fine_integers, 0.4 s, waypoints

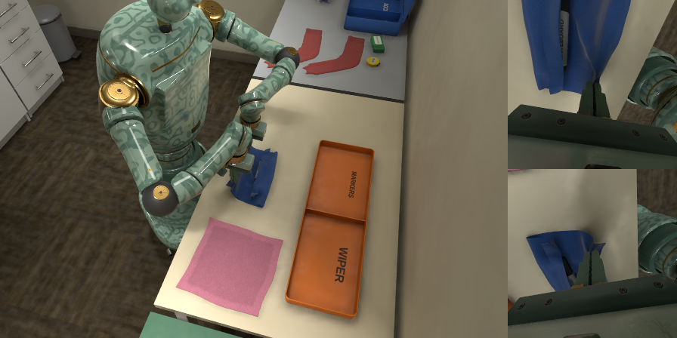R 395 -137 60, -8 -2 -100, -98 -19 9, 2. L 367 8 61, -9 -2 -100, -98 -19 9, 2. Base. Camera 819 -796 1091, -29 55 -78, 89 46 -1
39475,-13722,6016,23696,-19526,-805,151,36738,785,6075,23720,-19450,-854,186,0,0,0

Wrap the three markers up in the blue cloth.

47219,-12200,6705,23141,-19057,-1691,0,44479,2243,6716,23106,-18966,-1748,0,-7,-13,-2
